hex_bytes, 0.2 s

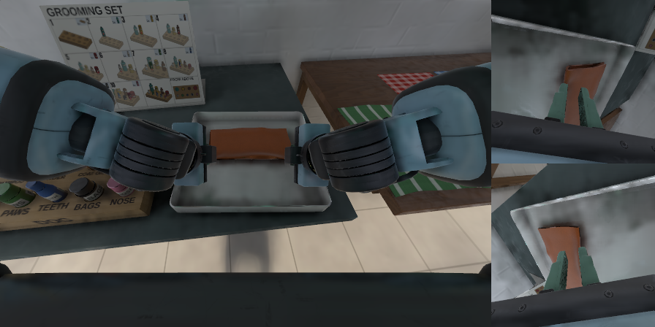R 115 319 254, -9 78 62, -1 62 -78, 19. L -95 318 255, 9 78 62, -1 -63 78, 19. Base. Head 0 54. Camera 386, 0 81 58, 100 0 0

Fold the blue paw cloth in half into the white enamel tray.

7F07BF79D75D80280ED457F88397958A28037F1D4C800800800800800
